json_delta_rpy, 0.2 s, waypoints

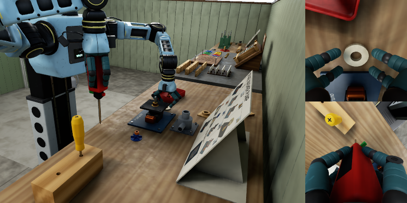R 378 -269 1122, -1 3 -100, -71 71 3, 17, tips 19 -16 129, 19 17 130, -19 18 130, -19 -17 130. L 422 208 868, 0 0 -100, 100 -1 0, 48, tips 19 32 116, 19 -32 116, -19 -32 115, -19 31 115. Base. Camera 761 -772 1326, -36 85 -39, 91 41 5

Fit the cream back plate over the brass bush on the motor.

{"right": {"position": {"x": 0.0, "y": 0.4, "z": 1.0}, "grip": 0.02, "thumb": {"thumb_x": -1.2, "thumb_y": 28.4, "thumb_z": -16.6}, "index": {"index_x": 2.0, "index_y": -42.1, "index_z": -31.0}, "middle": {"middle_x": 0.0, "middle_y": -43.2, "middle_z": -31.1}, "ring": {"ring_x": 0.0, "ring_y": 42.8, "ring_z": -31.9}}, "left": {"position": {"x": 0.0, "y": 0.7, "z": -17.4}, "rotation": {"roll": -0.1, "pitch": -0.1, "yaw": 0.0}, "grip": 0.36, "thumb": {"thumb_x": 0.0, "thumb_y": -6.0, "thumb_z": -5.0}, "index": {"index_x": 0.0, "index_y": 5.0, "index_z": -5.0}, "middle": {"middle_x": 0.0, "middle_y": 5.0, "middle_z": -5.0}, "ring": {"ring_x": 0.0, "ring_y": -5.0, "ring_z": -5.0}}, "base": {"forward": 0.1, "left": 0.0, "turn_left": 0.0}}
